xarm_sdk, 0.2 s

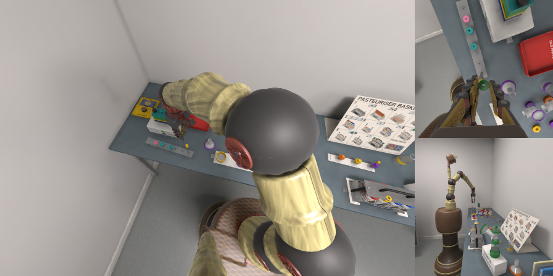R 363 455 217, 0 0 -100, 97 -23 0, 22. Base. Camera 37 217 892, 45 14 -88, 30 -95 0
arm.set_servo_cartesian([363.4, 454.8, 217.4, -179.9, -0.3, 76.6])
arm.set_gripper_position(141)
base.move(0.0, 0.0, 0.0)

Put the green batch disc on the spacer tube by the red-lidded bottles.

arm.set_servo_cartesian([366.2, 396.8, 215.6, -180.1, 0.2, 72.6])
arm.set_gripper_position(111)
base.move(0.0, -0.1, 0.0)
